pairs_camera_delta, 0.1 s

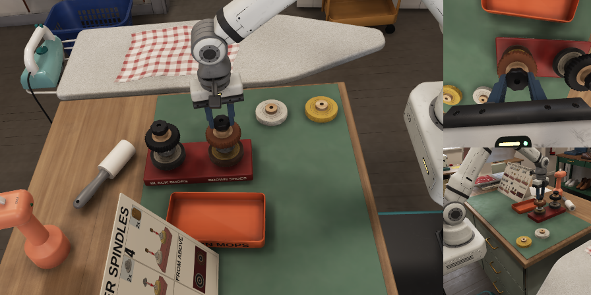R -1 -63 1010, 11 64 76, -99 16 0, 36. Base. Camera 903, -10 -64 -76

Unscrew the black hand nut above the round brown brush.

position x=+0 y=-1 z=+0 rotation rx=-2.8 ry=-19.2 rz=-22.2 grip=-36 | base forward=+0 left=+0 turn_left=+0.0
